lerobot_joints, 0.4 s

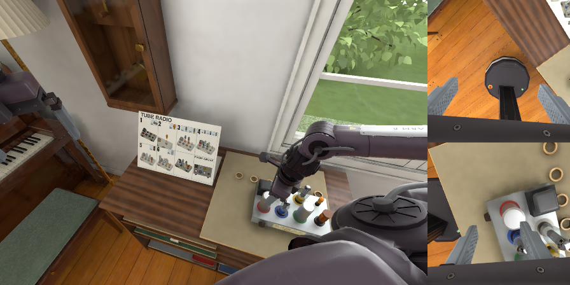R joints 45 104 -71 133 -54 -9 84, 301 -363 223, 15 9 -98, 54 -84 0, 57. L joints 150 17 -133 90 -74 55 148, 493 137 549, 0 0 -100, 0 -100 0, 110. Torso joints 864. Base. Head -29 46. Camera 125 -41 796, 61 -33 -72, -48 -88 0
{"right_j1.pos": 44.9, "right_j2.pos": 104.0, "right_j3.pos": -71.4, "right_j4.pos": 132.9, "right_j5.pos": -54.1, "right_j6.pos": -8.6, "right_j7.pos": 84.0, "right_grip.pos": 52, "left_j1.pos": 149.6, "left_j2.pos": 17.3, "left_j3.pos": -132.6, "left_j4.pos": 89.9, "left_j5.pos": -74.5, "left_j6.pos": 55.5, "left_j7.pos": 148.1, "left_grip.pos": 100, "t1.pos": 864.1, "forward.pos": 0.0, "left.pos": 0.0, "turn_left.pos": 0.0, "pan.pos": -28.7, "tilt.pos": 45.8}

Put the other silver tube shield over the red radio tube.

{"right_j1.pos": 45.1, "right_j2.pos": 106.2, "right_j3.pos": -71.0, "right_j4.pos": 137.6, "right_j5.pos": -54.5, "right_j6.pos": -9.4, "right_j7.pos": 86.7, "right_grip.pos": 52, "left_j1.pos": 149.5, "left_j2.pos": 17.1, "left_j3.pos": -132.6, "left_j4.pos": 89.7, "left_j5.pos": -74.4, "left_j6.pos": 55.5, "left_j7.pos": 148.1, "left_grip.pos": 100, "t1.pos": 864.3, "forward.pos": -0.1, "left.pos": 0.1, "turn_left.pos": 0.0, "pan.pos": -28.6, "tilt.pos": 45.8}
